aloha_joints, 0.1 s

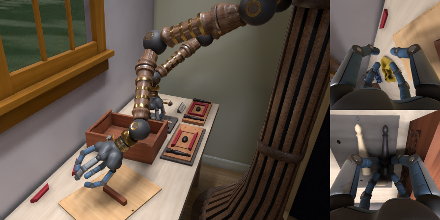R joints 9 58 -108 69 64 -64 15, 612 76 39, 0 1 -100, 55 83 0, 59, tips 0 -36 179, 37 -1 179, -1 43 179, -36 0 179. L joints -1 69 133 100 9 -55 -68, 517 733 146, 52 59 -62, 19 -79 -59, 50, tips 0 35 179, 35 0 178, 0 -34 179, -34 0 179. Torso joints 568. Base. Camera -123 1291 867, 42 -78 -46, -87 -49 5
[-0.020, 1.205, 2.329, 1.742, 0.157, -0.961, -1.188, 0.25, 0.000, 0.035, 0.179, 0.035, 0.000, 0.178, 0.000, -0.034, 0.179, -0.034, 0.000, 0.179, 0.158, 1.017, -1.882, 1.206, 1.116, -1.117, 0.255, 0.30, 0.000, -0.036, 0.179, 0.037, -0.001, 0.179, -0.001, 0.043, 0.179, -0.036, 0.000, 0.179, 0.568, 0.000, 0.000, 0.000]

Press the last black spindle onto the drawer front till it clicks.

[-0.020, 1.205, 2.329, 1.742, 0.156, -0.961, -1.188, 0.26, 0.000, 0.035, 0.179, 0.035, 0.000, 0.178, 0.000, -0.035, 0.178, -0.035, 0.000, 0.178, 0.153, 1.018, -1.882, 1.203, 1.116, -1.120, 0.255, 0.29, 0.000, -0.037, 0.179, 0.037, 0.000, 0.180, 0.000, 0.040, 0.179, -0.036, 0.000, 0.179, 0.568, 0.000, 0.000, 0.000]
